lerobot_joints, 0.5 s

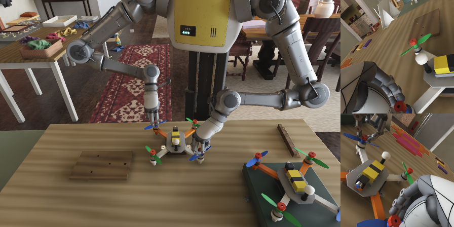R joints 37 54 -121 133 -30 -77 106, 275 -157 904, 0 0 -100, 93 36 0, 19, tips 15 32 134, 26 67 135, 6 68 136, -11 46 60. L joints 5 39 -64 128 -4 -65 45, 379 100 905, 0 0 -100, -85 52 0, 16, tips 16 -35 134, 26 -67 135, 7 -68 135, -11 -43 71. Torso joints 916. Base. Camera 976 221 1532, -74 -31 -59, -37 93 -3
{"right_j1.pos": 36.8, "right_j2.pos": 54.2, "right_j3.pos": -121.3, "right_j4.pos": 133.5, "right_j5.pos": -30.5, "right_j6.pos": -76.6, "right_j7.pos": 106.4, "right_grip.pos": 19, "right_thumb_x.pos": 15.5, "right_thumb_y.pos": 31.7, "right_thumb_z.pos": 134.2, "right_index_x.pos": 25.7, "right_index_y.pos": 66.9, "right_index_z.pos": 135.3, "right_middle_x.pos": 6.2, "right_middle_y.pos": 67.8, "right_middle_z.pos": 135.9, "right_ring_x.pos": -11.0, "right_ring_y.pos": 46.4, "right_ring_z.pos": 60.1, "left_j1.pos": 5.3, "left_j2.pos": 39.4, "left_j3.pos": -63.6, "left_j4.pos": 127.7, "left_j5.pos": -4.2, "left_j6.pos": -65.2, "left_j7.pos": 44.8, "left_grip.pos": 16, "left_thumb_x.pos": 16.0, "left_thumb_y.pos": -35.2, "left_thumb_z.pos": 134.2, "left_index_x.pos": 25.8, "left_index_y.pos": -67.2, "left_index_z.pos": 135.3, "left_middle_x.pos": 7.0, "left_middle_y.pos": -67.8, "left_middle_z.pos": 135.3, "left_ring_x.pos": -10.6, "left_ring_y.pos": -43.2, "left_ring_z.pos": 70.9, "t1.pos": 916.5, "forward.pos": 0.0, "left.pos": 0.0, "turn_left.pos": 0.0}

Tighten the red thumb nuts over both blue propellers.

{"right_j1.pos": 51.8, "right_j2.pos": 60.2, "right_j3.pos": -130.0, "right_j4.pos": 128.3, "right_j5.pos": -36.8, "right_j6.pos": -41.0, "right_j7.pos": 90.6, "right_grip.pos": 30, "right_thumb_x.pos": 14.5, "right_thumb_y.pos": 26.3, "right_thumb_z.pos": 134.2, "right_index_x.pos": 25.8, "right_index_y.pos": 74.0, "right_index_z.pos": 135.3, "right_middle_x.pos": 6.3, "right_middle_y.pos": 74.4, "right_middle_z.pos": 134.9, "right_ring_x.pos": -10.9, "right_ring_y.pos": 44.2, "right_ring_z.pos": 70.3, "left_j1.pos": 25.6, "left_j2.pos": 52.2, "left_j3.pos": -77.0, "left_j4.pos": 127.2, "left_j5.pos": 24.9, "left_j6.pos": -44.4, "left_j7.pos": 16.8, "left_grip.pos": 0, "left_thumb_x.pos": 17.4, "left_thumb_y.pos": -56.2, "left_thumb_z.pos": 127.4, "left_index_x.pos": 24.1, "left_index_y.pos": -57.0, "left_index_z.pos": 132.1, "left_middle_x.pos": 6.2, "left_middle_y.pos": -58.1, "left_middle_z.pos": 130.7, "left_ring_x.pos": -10.6, "left_ring_y.pos": -43.2, "left_ring_z.pos": 65.5, "t1.pos": 916.4, "forward.pos": 0.0, "left.pos": 0.0, "turn_left.pos": 0.0}
